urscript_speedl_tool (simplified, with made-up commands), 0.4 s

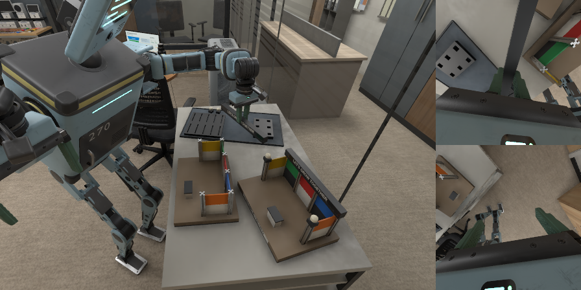R -295 305 251, 1 100 0, -42 1 -91, 110. L 103 499 780, 0 100 0, -85 0 -52, 22. Base. Camera 699, 0 63 77, 100 -1 0

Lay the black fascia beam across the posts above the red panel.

right: speedl(in_tool([0.000, 0.000, 0.000, 0.00, 0.00, 0.00]), a=5)
right: rq_move(0)
left: speedl(in_tool([0.167, 0.168, -0.015, 0.01, -0.01, 0.59]), a=5)
left: rq_move(255)
set_base([0.000, 0.000, 0.000])
